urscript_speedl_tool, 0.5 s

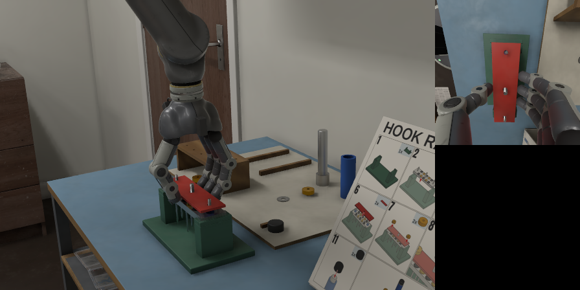R -66 432 1086, 1 100 1, 90 -2 44, 49, tips 0 -42 176, 30 30 178, 0 30 178, -30 31 178. Base. Camera 540, -2 31 95, 100 5 0

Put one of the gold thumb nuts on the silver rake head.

speedl(in_tool([0.000, 0.000, 0.000, 0.00, 0.00, 0.00]), a=5)
rq_move(150)
set_thumb([0.000, -0.001, 0.000])
set_index([0.000, 0.021, 0.000])
set_middle([0.000, 0.019, 0.000])
set_ring([0.000, 0.017, 0.000])
set_base([0.000, 0.000, 0.000])
